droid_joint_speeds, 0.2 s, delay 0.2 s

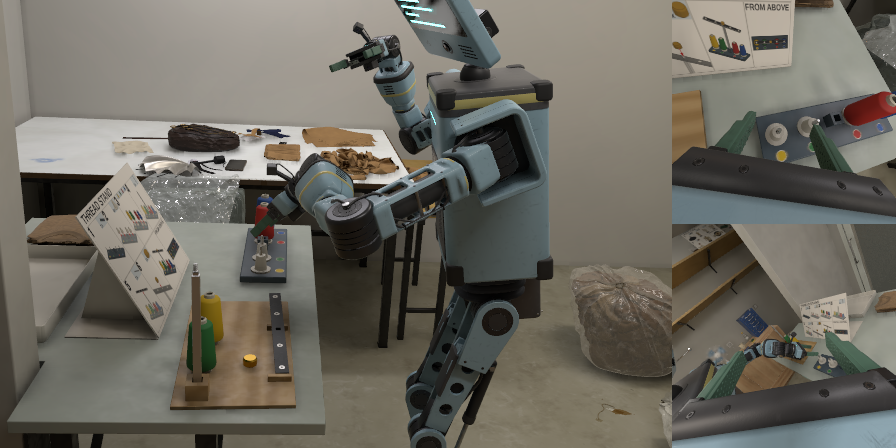R joints 34 59 31 125 -58 73 13, 325 -306 510, 48 87 -13, 77 -49 -41, 110. L joints 73 32 -77 114 -147 76 62, 502 71 141, 63 -20 -75, -31 -95 0, 76. Torso joints 512. Base. Camera 268 1682 724, 3 -94 -33, -100 -5 5

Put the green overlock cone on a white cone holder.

[0.00, 0.00, 0.00, 0.00, 0.00, 0.00, 0.00, 0.00, -0.11, 0.53, 0.11, 0.19, -0.01, -0.02, 0.18, 0.31, 0.001, 0.000, 0.000, 0.00]
